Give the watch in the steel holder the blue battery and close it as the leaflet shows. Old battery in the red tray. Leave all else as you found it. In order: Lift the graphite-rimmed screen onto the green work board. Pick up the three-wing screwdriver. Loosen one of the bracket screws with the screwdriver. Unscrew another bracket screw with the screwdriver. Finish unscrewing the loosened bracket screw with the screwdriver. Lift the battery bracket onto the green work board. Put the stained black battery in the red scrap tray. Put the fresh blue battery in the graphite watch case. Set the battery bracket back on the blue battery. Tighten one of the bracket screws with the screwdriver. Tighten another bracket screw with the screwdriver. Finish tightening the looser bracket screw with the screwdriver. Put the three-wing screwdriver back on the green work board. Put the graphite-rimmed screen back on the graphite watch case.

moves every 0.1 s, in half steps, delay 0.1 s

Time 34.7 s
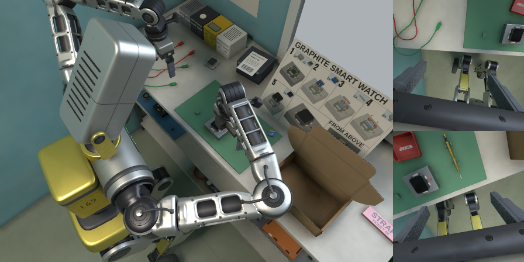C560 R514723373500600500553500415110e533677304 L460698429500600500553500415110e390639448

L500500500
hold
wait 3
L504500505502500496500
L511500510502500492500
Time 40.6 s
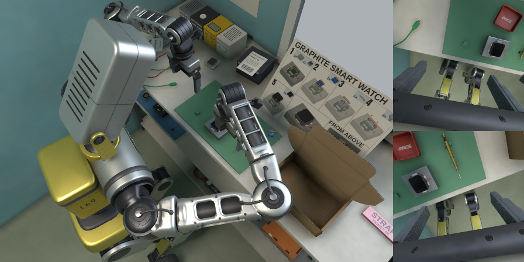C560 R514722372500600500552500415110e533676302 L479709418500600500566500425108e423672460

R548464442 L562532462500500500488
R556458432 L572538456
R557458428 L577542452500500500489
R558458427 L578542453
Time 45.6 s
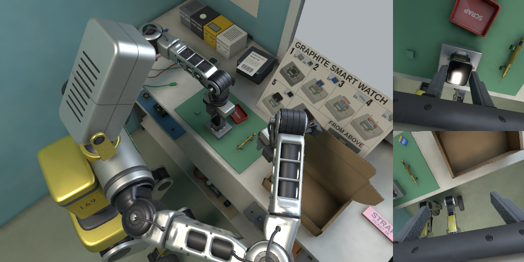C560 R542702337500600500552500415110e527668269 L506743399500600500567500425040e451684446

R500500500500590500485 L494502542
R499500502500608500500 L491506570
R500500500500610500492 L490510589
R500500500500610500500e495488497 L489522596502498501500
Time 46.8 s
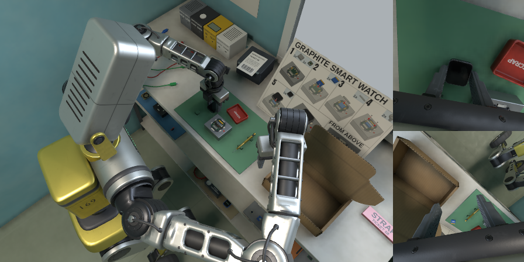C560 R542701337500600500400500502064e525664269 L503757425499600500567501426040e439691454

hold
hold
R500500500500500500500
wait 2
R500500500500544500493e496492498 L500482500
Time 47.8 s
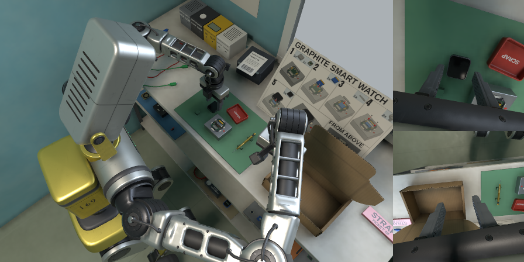C560 R542702337500600500433500574049e525662268 L503750425499600500567501426052e438688455

R500500500500610500493 L541466433500500500494
R503500499500610500500 L549488418500502500500e566486451
R500500500500610500492 L551496414500502500494e568490443
R500500500500610500500e494486499 L552498412
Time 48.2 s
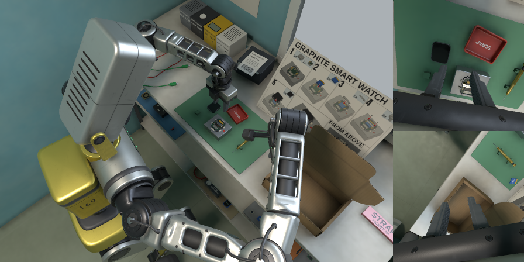C560 R542702337500600500507500600034e524660268 L510741413500600500567500425042e448683448

R500500500500602500500 L553500410500500500495
R500498500500564500500 L552500412
R500500500500524500500 L550504416499502497497
R500500500 L545516426
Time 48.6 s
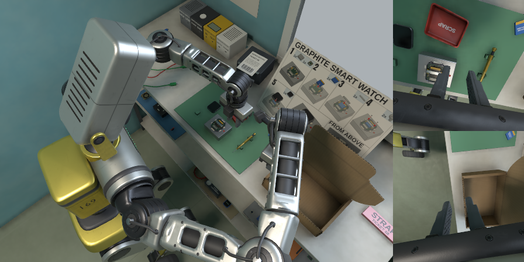C560 R542701337500600500568500573026e523658268 L522741394499600500566501425031e462683433

L536530440
L522536466
L507534490
L500520500
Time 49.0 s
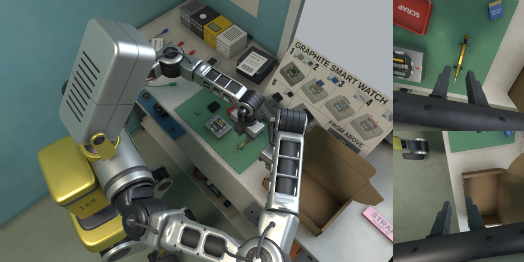C560 R542701337500600500569500572026e523658268 L529746381500600500566500425028e469686421

L499506502500500500500
hold
hold
L500500500
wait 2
L500518500500500500495
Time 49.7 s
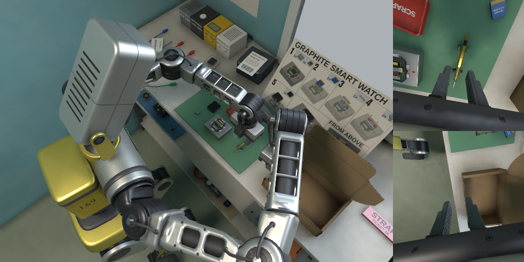C560 R542701337500600500569500572026e523658268 L529749381500600500566500425028e469688420

L500534500500500500494
L498536499
L501526498
L501516498
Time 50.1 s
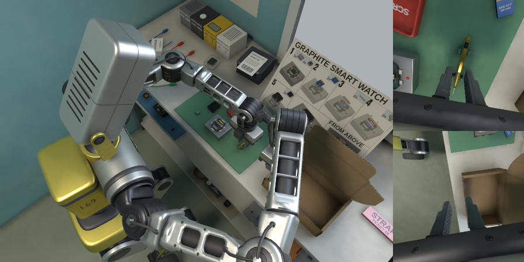C560 R542701337500600500569500572026e523658268 L529755381500600500566500425022e469690420

L500506500
hold
L500500500500500500478
L500500500
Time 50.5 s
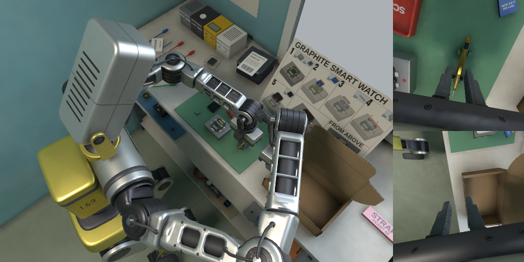C560 R542701337500600500569500572026e523658268 L529756381500600500566500425022e469691420

hold
hold
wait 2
L500480500
L499462502501500498500
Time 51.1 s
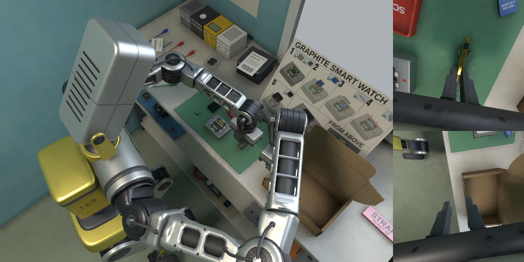C560 R542701337500600500569500572026e523658268 L529756381500600500566500425008e469691420

L495446502501506494500
L490444502502514488500
L487452503504520479500
L485466503506524476500
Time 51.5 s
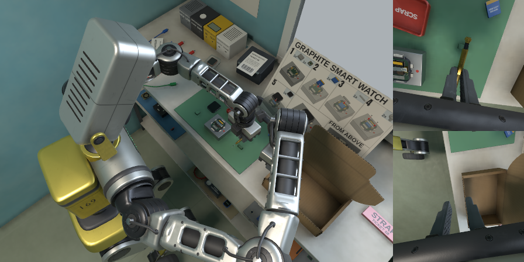C560 R542701337500600500569500572026e523658268 L528745382507600501560497420008e467686424

L483476502506528476500
L483482502504528475500
L483482502505526473500
R498500504499500502500 L483482502505526473500
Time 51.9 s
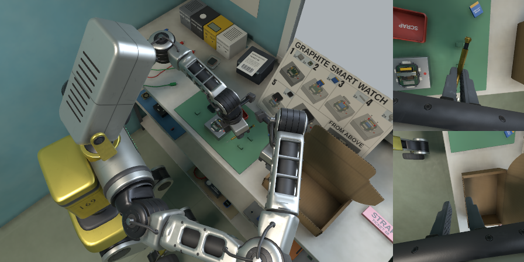C560 R542701337500600500569500572026e523658268 L524740382526596502542490410008e462681433

R493502517503500508500 L483482502506528476500
R487502534503502515500 L483480502506528476500
R480504552506502523500 L484480501505526473500
R473502569508502531500 L482480500505526473500
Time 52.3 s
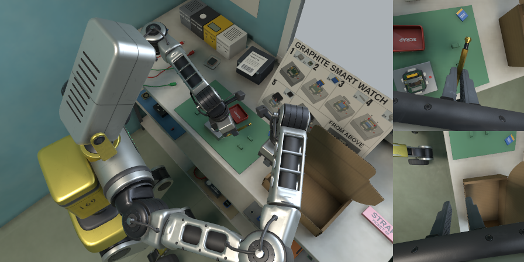C560 R540702342492600502570504572026e524658271 L521736383544590499521488403008e455679441

R470504575509504534500 L482480500505526473500
R469502576509504534500e514504559 L482480500507526474500
R469502576511504535500 L479480501507528474500
R472502576511504535500 L479480501504528475500
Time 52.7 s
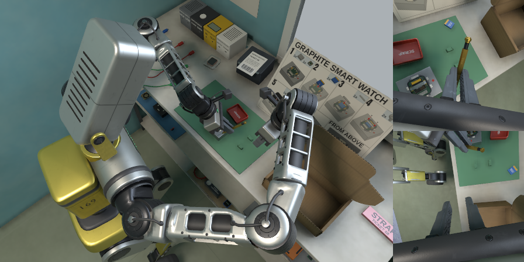C560 R534702358468594509569517571026e528659283 L517731382560579492499491400008e448679448

R472500576509502534500 L482480500504526475500
R469502574510502532500 L480480499505526473500
R462518564509504527500 L480480499506524476500
R459534549506504519500 L483482498504522479500
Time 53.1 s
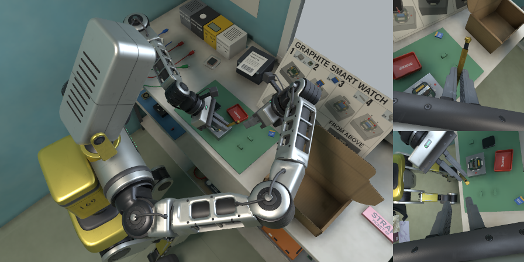C560 R527703374446583516564528571026e530663297 L512727382572567481478496403008e439680454

R465538529 L492490498502514488500
R475530514
R489516503 L500500500
R497506501502500501500
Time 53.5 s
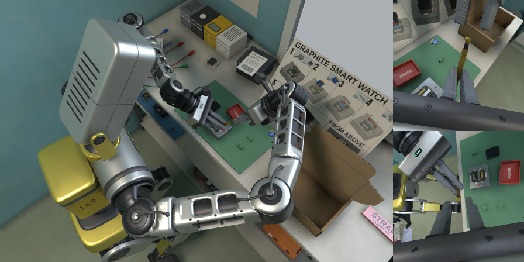C560 R520710379441579518564531571026e531668300 L511725382575562476470500405008e433682457

hold
hold
hold
R490512502
R478526504500502500496
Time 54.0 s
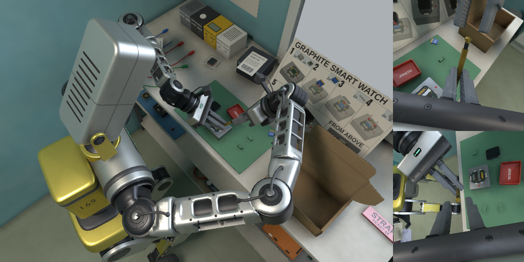C560 R520710379441579519563531571026e532668300 L511725382575562476470500405008e433681457

R469540508
R467544512
R469540511
R476530508
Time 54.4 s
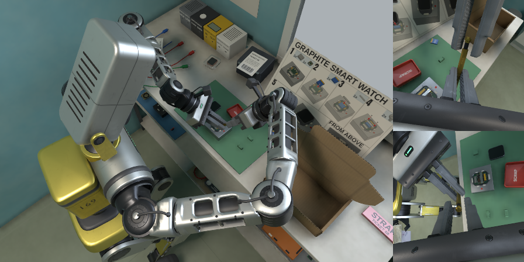C560 R515718381441579519564531570022e532671300 L511725382575562476470500405008e433681457

R487516503
R497506501501500498497
hold
hold
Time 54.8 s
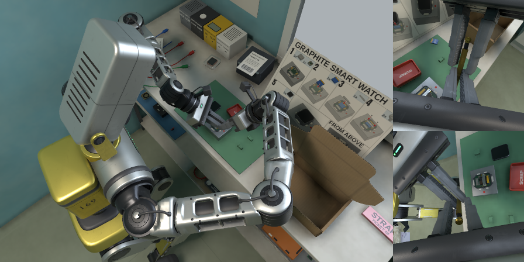C560 R511722382441579519564530570022e532672300 L511725382575562476470500405008e433681457

R500500500500500500481
hold
hold
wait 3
L500500500500500500518
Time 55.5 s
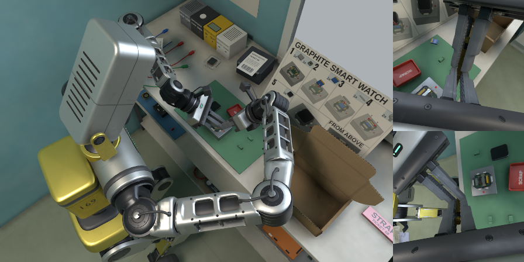C560 R511722382442579519564530570008e532672300 L511725382575562476470500405008e434681457

hold
hold
hold
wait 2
L487490504
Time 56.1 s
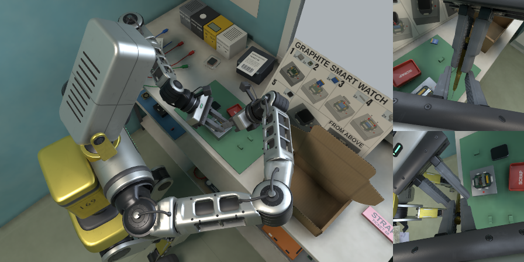C560 R511722382442579519564530571008e532672300 L511725382575562476470500405026e434681457

L474482511500500500510
L460488529501502498500
R499500502498500499500 L451506547500504500516
R499502511493504487500 L450526562500506500500
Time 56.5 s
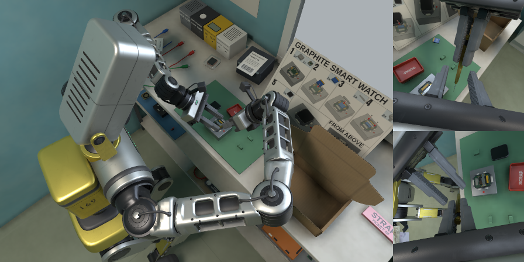C560 R511722382442579519564530571008e532672300 L506723385575561476470500405036e427680460

R498504521490508477500 L453542568500506500513
R494504529487510469500 L458548568500508500500
R496504529485512468500 L462542564500506500505
R498502530483512467500 L472532549500504500500
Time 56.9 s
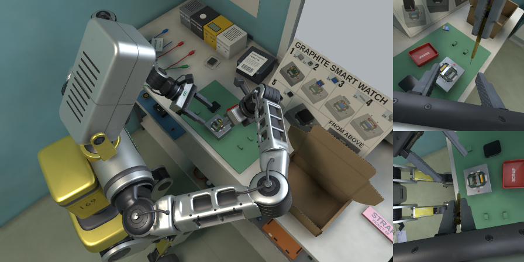C560 R511723386455588516571525565008e531667305 L496730399574561472465500406065e405684465

R499504529484512465500 L480522530
R496502529484512465500e464448556 L490510515502502501500
R496502529486512466500 L497504505
R497508528485512468500
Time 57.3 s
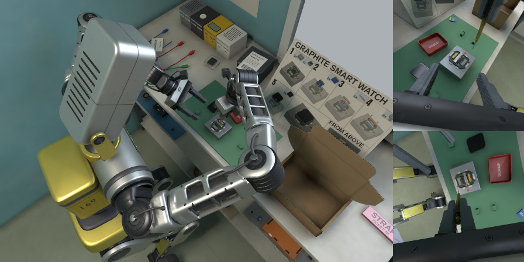C560 R510723392479597508582513556008e525657317 L491735406573561471463500407070e394685465

R499518524488510471500
R499528515491506482500
R499532506
R500522500
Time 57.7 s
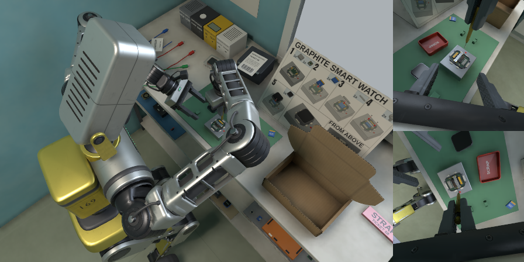C560 R509727397500600500587500550008e518652328 L491735407573562471463500407070e394685465

hold
hold
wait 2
R499504502
R498508504
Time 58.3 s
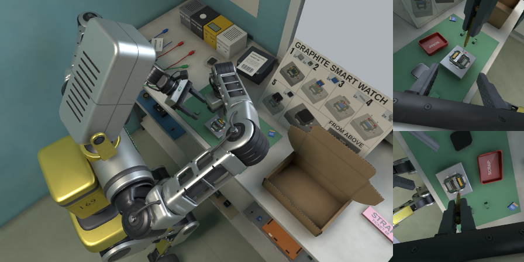C560 R509729397500600500587500550008e518653329 L491735407573562471463501407070e395685465

R498510504
R499508502
R500506500
hold
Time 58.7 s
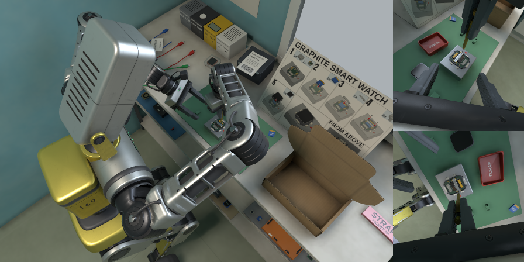C560 R509731398500600500587500550008e518654330 L491735407573562471463501407070e395685465

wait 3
R501500498
R501496498
R500494500
hold
hold
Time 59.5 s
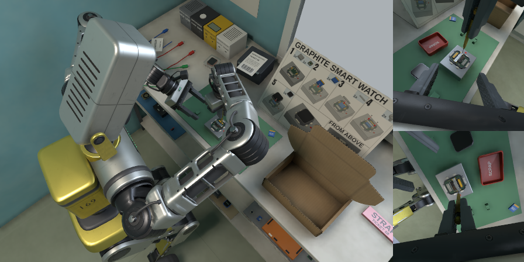C560 R509731398500600500587501550008e518654329 L491735407573562471463500407070e395685465

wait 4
R503500499
R503502499
R503506499
R500508500
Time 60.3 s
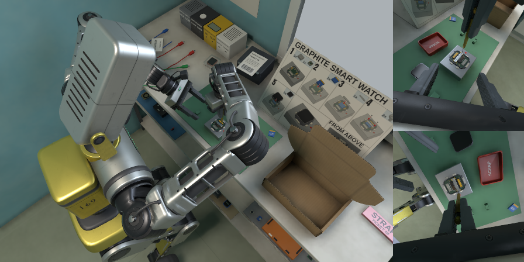C560 R510731398500600500587501550008e518654329 L491735407573562471463501407070e395685465

hold
hold
R500504500
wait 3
R500504500500456500500
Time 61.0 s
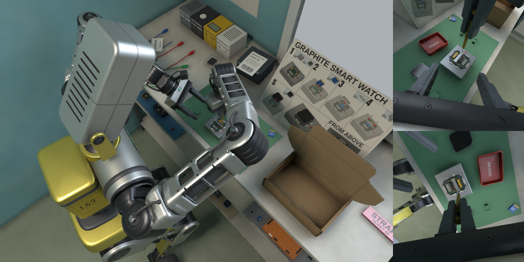C560 R510731398500600500587500550008e518654329 L491735407573562471463501407070e395685465

R498504499500410500500
R499504497500392500500
R499504497500390500500
R499504497500390500500
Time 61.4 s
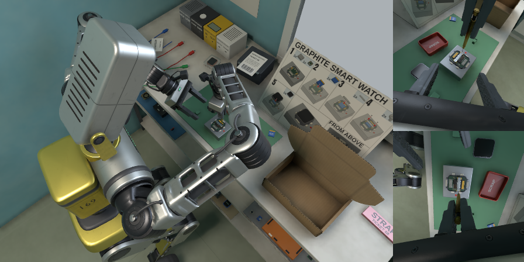C560 R509731398500600500543500590008e520657329 L491735407573562471463501407070e395685465

R500504496500390500500
R502504496500390500500
R504504497499390502500
R501504498498390499500
